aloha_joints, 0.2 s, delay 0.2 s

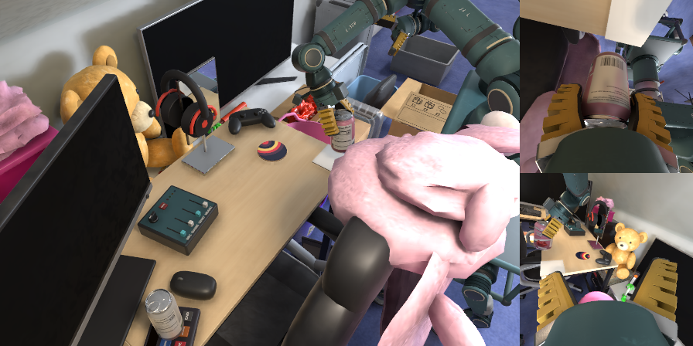R joints 11 32 -4 143 112 69 -31, 456 -79 1012, 58 81 -9, 76 -50 42, 87. L joints -39 81 -86 105 41 83 124, 421 277 925, -59 3 -81, -4 -100 0, 62. Torso joints 99. Camera 183 1073 1586, 36 -58 -73, -85 -52 0
[-0.683, 1.415, -1.493, 1.836, 0.708, 1.456, 2.163, 0.71, 0.197, 0.557, -0.075, 2.494, 1.948, 1.202, -0.549, 1.00, 0.099]

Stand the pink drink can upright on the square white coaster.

[-0.730, 1.479, -1.459, 1.769, 0.646, 1.565, 2.197, 0.60, 0.199, 0.560, -0.076, 2.494, 1.947, 1.205, -0.552, 1.00, 0.100]
